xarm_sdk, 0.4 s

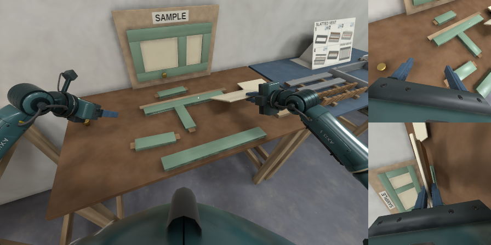R 628 -273 128, 82 31 -48, -45 -18 -87, 12. L 525 285 139, 64 -29 -71, -42 -91 0, 80. Base. Head 0 45. Camera 111 0 490, 71 0 -70, 0 -100 0
right.set_servo_cartesian([628.5, -273.5, 128.3, -119.0, -0.3, -69.4])
right.set_gripper_position(90)
left.set_servo_cartesian([524.9, 284.7, 139.1, -179.6, -44.9, -25.0])
left.set_gripper_position(616)
base.move(0.0, 0.0, 0.0)
head.move(-0.1, 44.7)

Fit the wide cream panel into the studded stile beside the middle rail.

right.set_servo_cartesian([621.9, -181.4, 128.2, -119.7, 0.1, -69.7])
right.set_gripper_position(0)
left.set_servo_cartesian([524.9, 284.7, 139.0, -179.5, -45.0, -25.1])
base.move(0.1, 0.0, 0.0)
